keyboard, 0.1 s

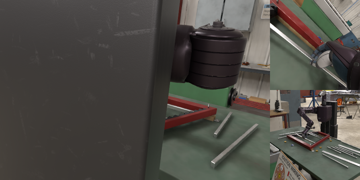R 123 284 858, 0 100 0, 60 0 80, 7, tips 13 30 104, 20 50 105, 6 50 105, -8 36 47, -18 35 43. Base. Camera 335, 2 27 96, 100 -7 0

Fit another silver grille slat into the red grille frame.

> x7 thumb -1 -7 2 index 1 4 1 middle 0 3 1
